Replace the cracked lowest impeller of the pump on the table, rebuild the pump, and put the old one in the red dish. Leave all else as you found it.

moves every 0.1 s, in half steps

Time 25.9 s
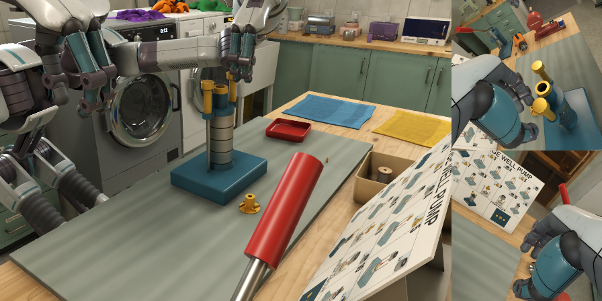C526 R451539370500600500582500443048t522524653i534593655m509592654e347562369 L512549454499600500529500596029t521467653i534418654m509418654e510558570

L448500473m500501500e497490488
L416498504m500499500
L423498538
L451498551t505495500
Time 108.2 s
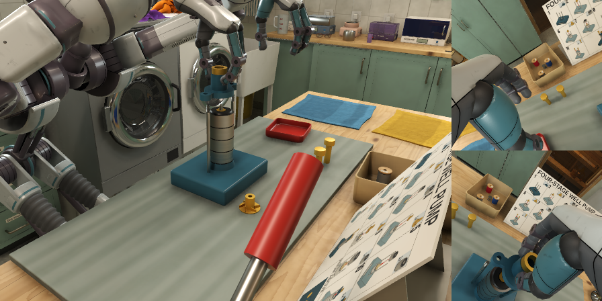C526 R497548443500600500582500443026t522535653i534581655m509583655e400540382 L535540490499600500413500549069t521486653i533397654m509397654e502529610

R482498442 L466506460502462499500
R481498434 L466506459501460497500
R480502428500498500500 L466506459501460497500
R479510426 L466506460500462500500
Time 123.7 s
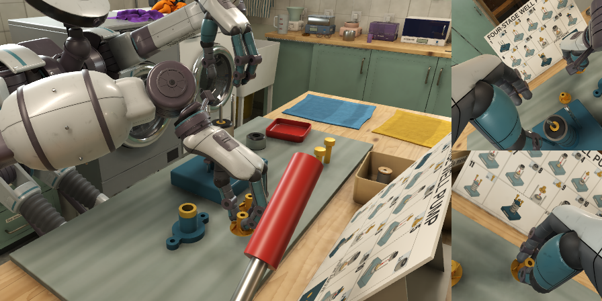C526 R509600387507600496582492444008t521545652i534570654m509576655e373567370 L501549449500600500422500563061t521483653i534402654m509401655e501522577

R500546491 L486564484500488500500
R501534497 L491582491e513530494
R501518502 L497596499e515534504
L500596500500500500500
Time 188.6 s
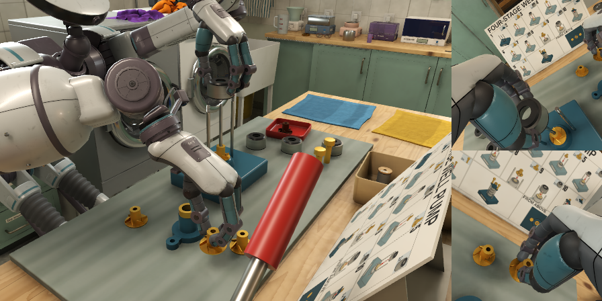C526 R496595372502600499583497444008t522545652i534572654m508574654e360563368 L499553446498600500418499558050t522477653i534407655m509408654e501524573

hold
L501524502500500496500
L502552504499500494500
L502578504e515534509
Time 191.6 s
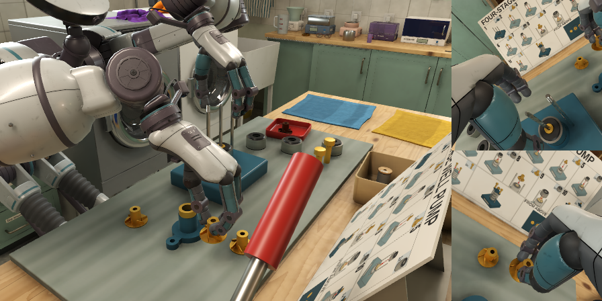C526 R496591377503600498582497444008t521545652i534572654m508574654e361562369 L499563447501600500418501558074t522489653i534395655m509395655e503528574

R503446558 L520422510e487468506
R503444560 L540440519e493478523
R504442562 L561466531
R502442563 L575492538
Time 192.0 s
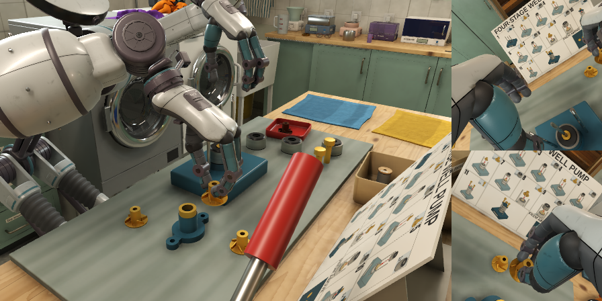C526 R496579388503600498582496443008t521545652i534572654m508574654e366558369 L506550450501600500419501558075t522489653i534395655m509395655e502524577

R503442565 L589512545
R502442563e533466509 L597520548e515532551
R504442562 L600528549e512528550
R502440561 L598534550
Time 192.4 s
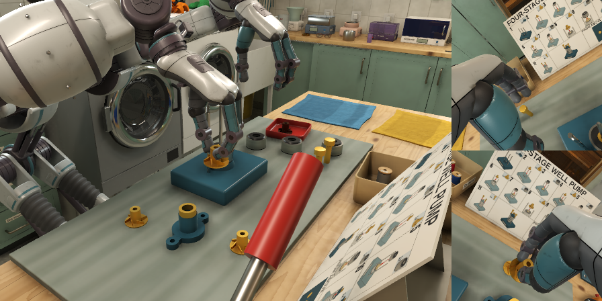C526 R497568401503600498582496443008t521545652i534572654m508574654e373552371 L525554460501600500418501558075t522489653i534395655m509395655e504530587

R502440563500500500500 L594542547
R502444563 L594546547
R502448567 L592550546500500500500e509538540
R501454570 L592550546e508536536
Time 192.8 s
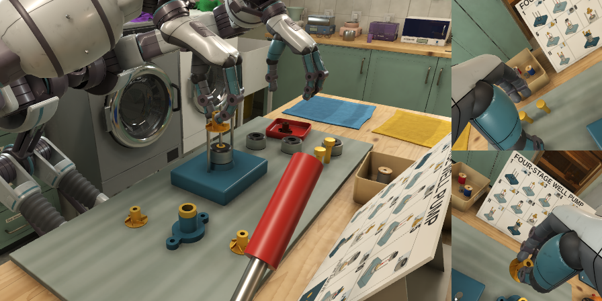C526 R497557414503600497582496443008t521545652i534572654m508574654e380545374 L543563469501600500419501558075t522489653i534395655m509395655e507538595

R502464576 L592550546e507538534
R504474580 L590550547e507540530
R505486582498500501500 L592550546e505536526
R505494582 L591550544500500500500e505532520
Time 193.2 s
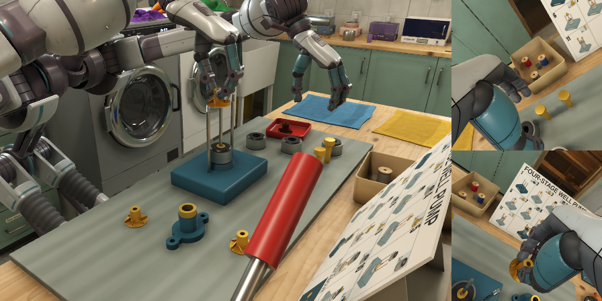C526 R498551429503600497582496443008t521545652i534572654m508574654e389539378 L562573478500600500419500558075t522489653i534395655m509395655e508546601

R502498576500500500500 L583554541
R502500565 L569558534
R501500550e525482515 L547574525
R502502537 L528578513
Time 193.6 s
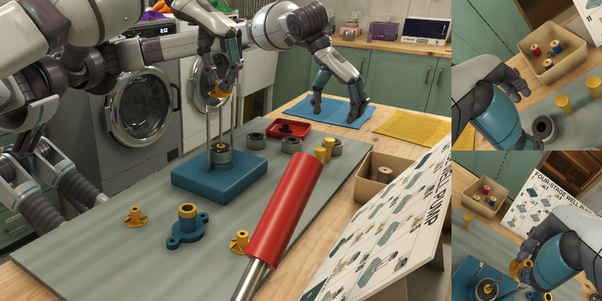C526 R498551443503600497582495443008t521545652i534572654m508574654e397536382 L576585485500600500419500558075t522489653i534395655m509395655e509553604

R501506526 L512572508
R500514520 L503554501
L499530498e500506504
R499504503 Le499498503
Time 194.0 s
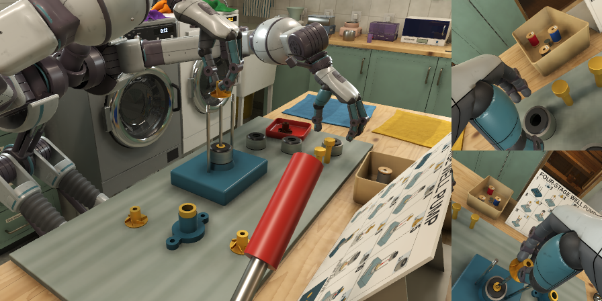C526 R498553447503600497582495443008t521545652i534572654m508574654e399535383 L578597486500600500419500558075t522489653i534395655m509395655e510559606

hold
hold
hold
hold
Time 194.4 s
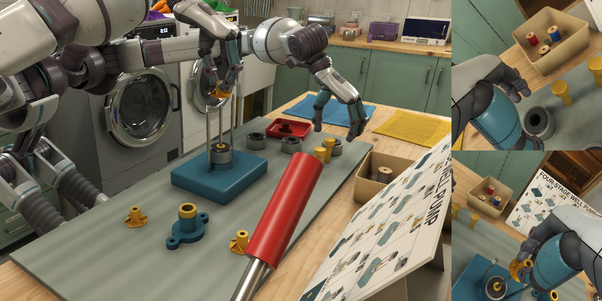C526 R498553447503600497582496443008t521545652i534572654m508574654e399535383 L578596486500600500419500558075t522489653i534395655m509395655e510558606

hold
R501500502
hold
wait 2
R500514500 L498522501t500496500i500501500m500502500
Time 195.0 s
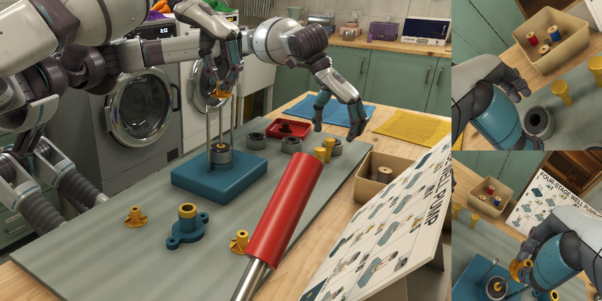C526 R498553447503600497582496443008t521545652i534572654m508574654e399535383 L578596486500600500419500558075t522489653i534395655m509395655e510558606

R500528500 L498544501t500493500i500504500m500505500
R502536499 L500556500
R502530499498500501500 L502546499i500504500m500505500
R500518500 L500528500t500501500i500500499m500501500
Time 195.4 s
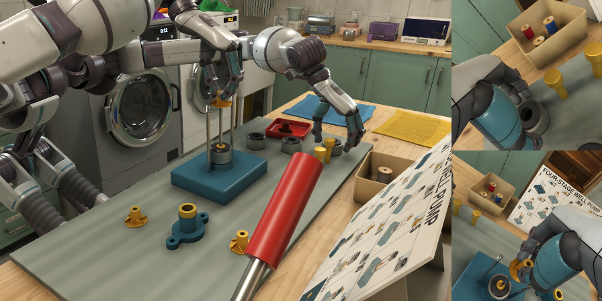C526 R499559447503600497582495443008t521545652i534572654m508574654e399538382 L578606486500600500419500558064t522483653i533398655m509400655e510563607

Lt500494499i500503499m500504499
Lt499500500i500501500m500501500
Lt500497500i500503501m500503500
Lt500502500m500499500
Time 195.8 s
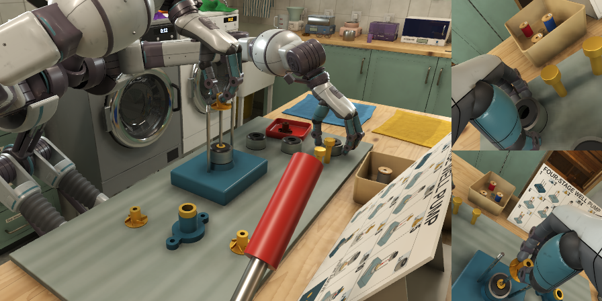C526 R498560447503600496582495443008t521545652i534572654m508574654e399538382 L578607486500600500419500558060t521482653i533400655m509402655e510564607

R500508500 Lt500497500i500503500m500503500
R500522500 L500502500t500496500i500505500m500505500
R500538500501500502500 Li500506499
R502554499 Lt500496500i500505500m500501500
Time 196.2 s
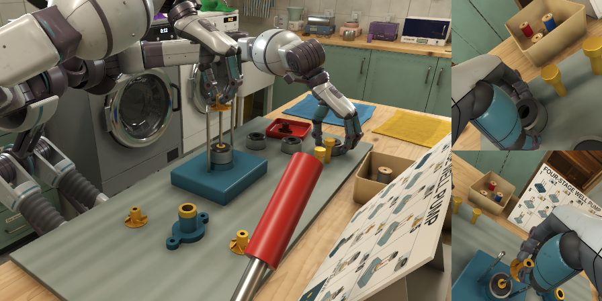C526 R498561448504600496582495443008t521545652i534571654m508574654e399539382 L577607486501600500419500558054t522479653i534405655m509405655e510564607

R504562498502500504500 Li500502499m500502499
R502564499503500503500 Lt501486498i499506499m500507498
R502564499t503521492m500488495e495520494 Lt502476495i499510498m500511497
R502566499502500504500 Lt502474494i499512498m499511497
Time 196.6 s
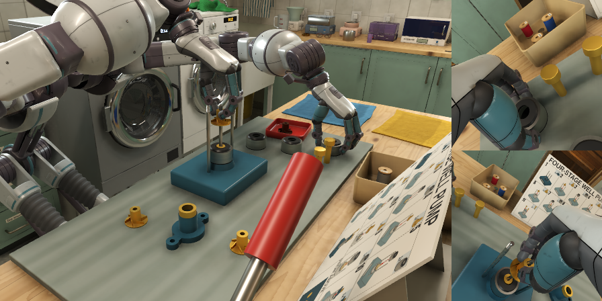C526 R498571447503600497582496443007t521545652i534571654m508574654e398543380 L577607486500600500419500558051t522478653i533406654m509407654e510564607

R502564499 Lt502474495i499513498m499513497
R502562499 Li499514498
R502562499 L504488498
R500562500 L502464499e498474496
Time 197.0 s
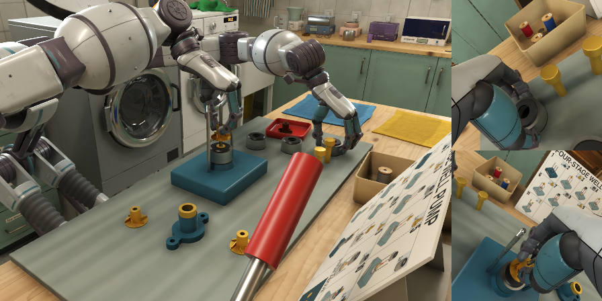C526 R498580447502600497582497443008t521545652i534571654m508574654e398547379 L577606486500600500419500558050t522477653i534406654m508407654e510564607

R500558500 L501446497
R500550500 L501442497
R500540500 L502462499
L504480500
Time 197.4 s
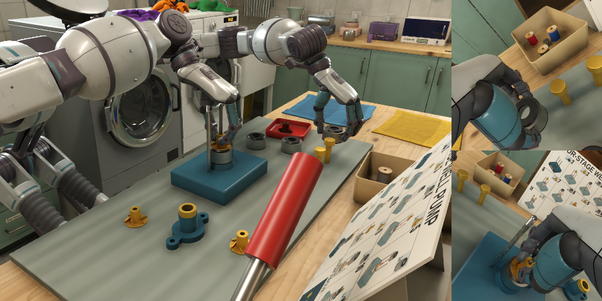C526 R498585447503600497582496443007t521545652i534571654m508574653e398550379 L577596486501600500419501558050t522477653i534406654m508408654e510558606

R502532499
hold
L503502497
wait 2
L505504497
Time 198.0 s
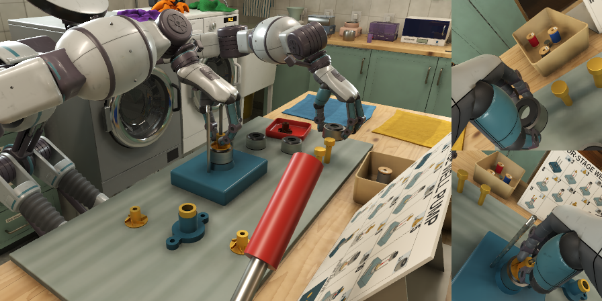C526 R498585447503600497582496443007t521545652i534571654m508574653e398550378 L577595486501600500419500558050t522477653i534406654m508408654e510558606

L506506495
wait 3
R503530501t502514495i499493498m500493497
Rt500503499i500498499m500498499
R502528499t500499500i500501500m500501500 L504502498
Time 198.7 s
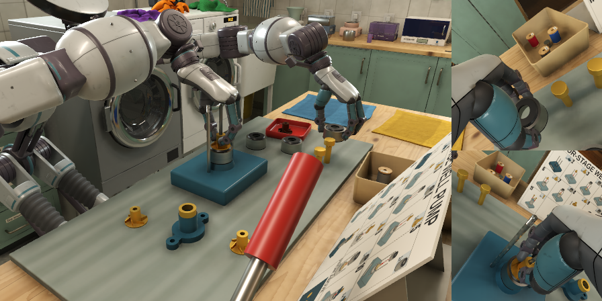C526 R498586447502600497582497443008t521545651i534572654m508575653e398550379 L578596486501600500419500558050t522477653i534406654m508408654e510559605

R502524499
R502502499t500498501i499501500
R502474499t500497501m500501500 L504498498
R503436501t500495501i500503500m500503500 L502482499
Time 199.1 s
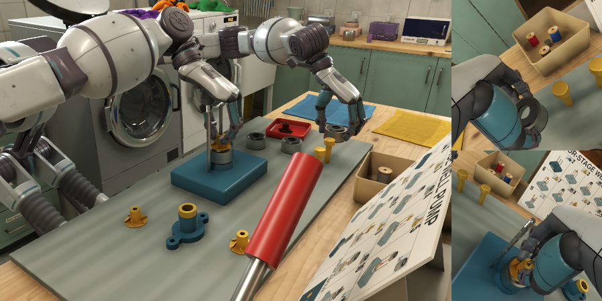C526 R499583447501600498582498443013t520541652i534574654m508576654e398549379 L578596486500600500419500558050t522477653i534406654m508408654e510558605

R499402503t501491500i500509500m500508500 L497460499
R496388502t501487501i500512501m501511501e502448514 L488440497
R497394499t501490501i500510501m501508501e500448515 L481434491e495466489
R495404494 L468436484t501474495m501512497e496458491
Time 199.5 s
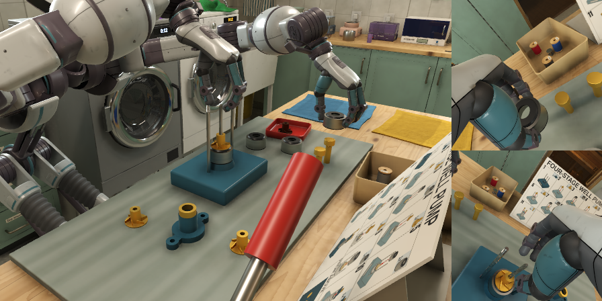C526 R498562447501600497582497443036t521530653i534586655m509587654e399540381 L576585485500600500419500558050t522477653i534406654m508408654e509554604

R490416487 L457442478
R471442470 L443452471
R452466454 L434454467
R437492434 L428458463
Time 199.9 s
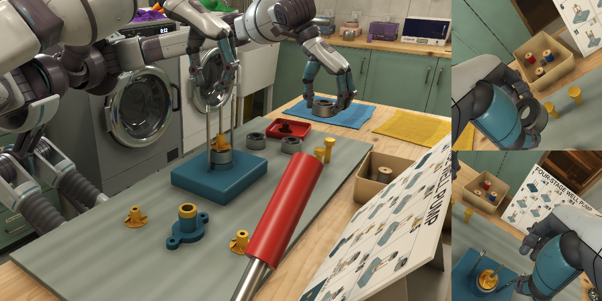C526 R492551441501600497582497443038t521529653i534587655m509587655e393536381 L564575479501600500419501558050t521477653i534407654m509407654e509548602

R428510425e405530460 L427458461
R426530422e393540459 L428458463
R428546425500500500500e393550463 L429456465
R434566433e395558469 L429460465
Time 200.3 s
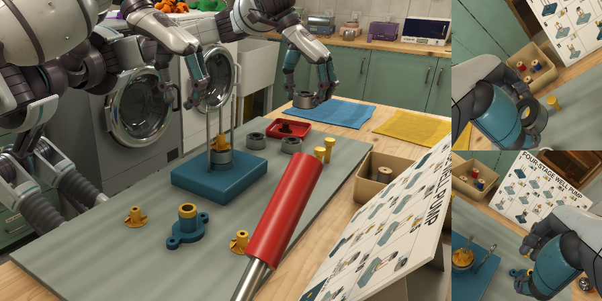C526 R477557425502600497582497443038t521529653i534587655m509587655e373544373 L549566472501600500419501558050t521477653i534407654m509407654e508542598

R442580441e401560475 L428458463
R450590448e403556481 L428460463
R453594451502500499500 L428458463
R454596453 L427460465
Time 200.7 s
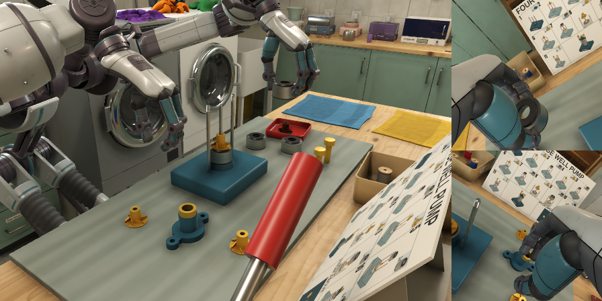C526 R467576415502600498582497443038t521529653i534587655m509587655e354555369 L535558464501600500419501558050t521477653i534407654m509407654e506535592

R454598453 L426464464e489464466
R458592456 L423468463e487462462
R458584458 L422476461e488468459
R467568467 L420486460e490476459
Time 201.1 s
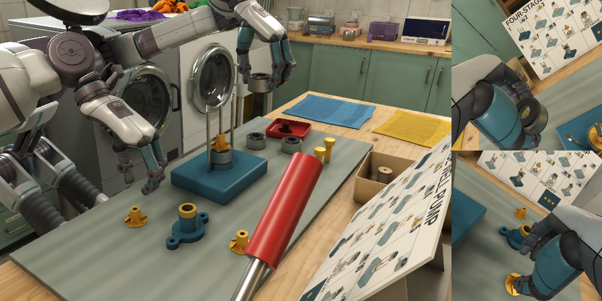C526 R458594406502600498582497443038t521529653i534587655m509587655e336565370 L519553456501600500419501558050t521477653i534407654m509407654e504529585

R478548475 L420492460e490478459
R488528488 L426496464e491482460
L435498468e491484460
L448498473e491486467
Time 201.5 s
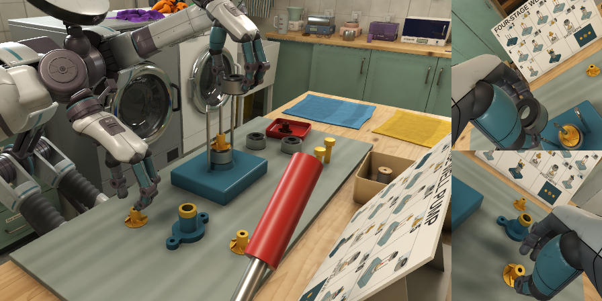C526 R456599403502600498582497443038t521529653i534587655m509587655e329567371 L505552449501600500419501558050t521477653i534407654m509407654e502525577

L460502481t503474494i497513498m500512497
L473508488
L481514491
L491510495
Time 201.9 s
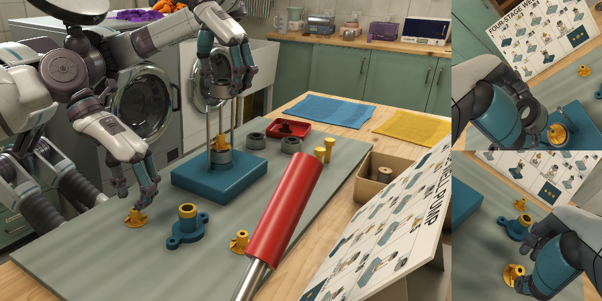C526 R456598403502600498582497443038t521529653i534587655m509587655e329567371 L499554447501600500419500558050t522477653i533406655m509407655e501524573

hold
hold
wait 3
L498498501
L497496503
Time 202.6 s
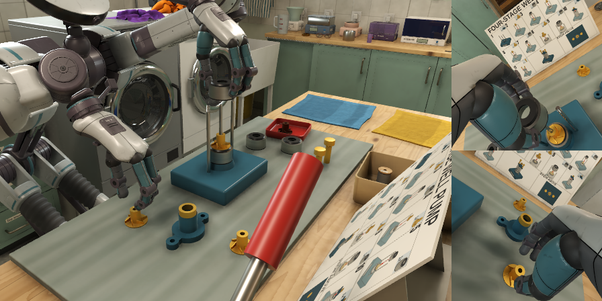C526 R456598403502600498582497443038t521529653i534587655m509587655e329567371 L499554447500600500419500558050t522477653i533406655m509407655e501524573

hold
hold
hold
R499510498t500503500i500499500m500499500 L500522500
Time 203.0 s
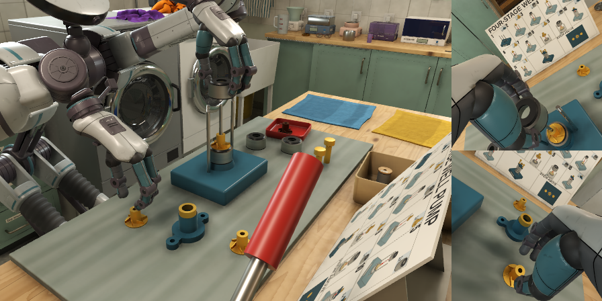C526 R456598403502600498582497443038t521529653i534587655m509587655e329567371 L499554447500600500419500558050t522477653i533406655m509407655e501524573

R497522499t500507500i500495500m500496500 L502544499
R497530499t500507500i500494500m500495500 L502568499e512530503
R500530500i500494500m500495500 L500576500e511526504
R500526500t500503499i499498499m500498499 L498582501
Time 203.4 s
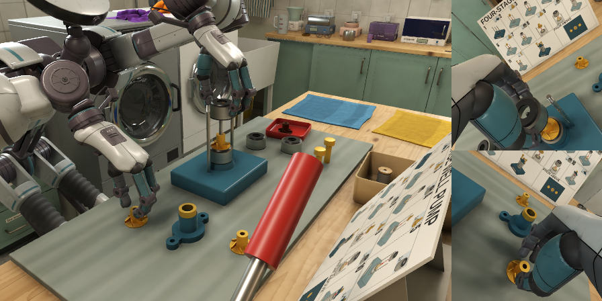C526 R456604403502600498582497443025t521536653i534580655m509582655e328568371 L499568447500600500419500558050t522477653i533406655m509407655e504529574

R500520500t501510497i499495498m500495498 L498582501
R498512501t500501500i500499500m500499500 L500574500
Rt500505499i500496500m500497500 L500564500t501474495
R500500500t501510497i499494499m499495499 L498544501e504516500
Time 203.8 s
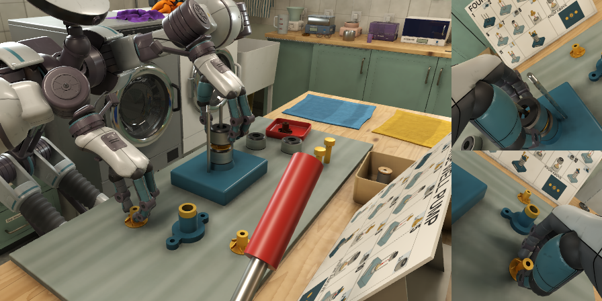C526 R456606403502600498582497443017t522541652i533577654m509579654e327569371 L499582447500600500419500558050t522477653i533406655m509407655e506537574

Rt500496501i500502501m500500501 L498530501
Rm500502501 L500520500
Rt499491502i501505501 L500514500
Rt499496501i500502500 L500508500
